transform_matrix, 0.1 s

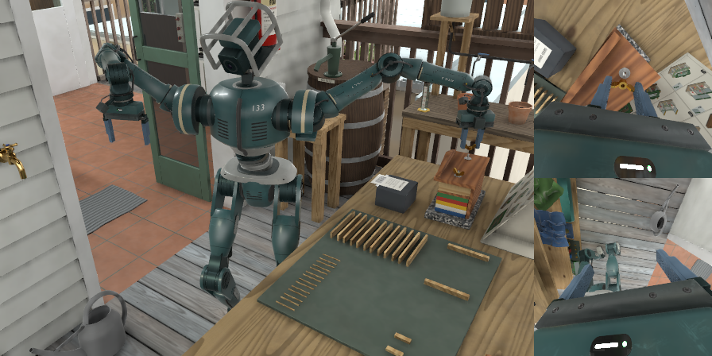R 351 -300 326, 0 0 -100, 0 -100 0, 110. L -43 774 215, 1 -1 -100, -20 98 -1, 39. Base. Camera 1591 449 920, -85 -21 -47, -23 97 -3
right matrix: 1.000 0.000 0.000 0.351 0.000 -1.000 0.001 -0.300 0.000 -0.001 -1.000 0.326; gripper: 0.110
left matrix: -0.980 -0.198 0.005 -0.043 -0.199 0.980 -0.006 0.774 -0.004 -0.007 -1.000 0.215; gripper: 0.039
base: 0.000 0.000 0.000

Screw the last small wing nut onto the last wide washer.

right matrix: 1.000 0.000 0.000 0.350 0.000 -1.000 0.001 -0.300 0.000 -0.001 -1.000 0.326
left matrix: -0.980 -0.199 0.000 -0.044 -0.199 0.980 0.002 0.774 -0.001 0.002 -1.000 0.210; gripper: 0.029
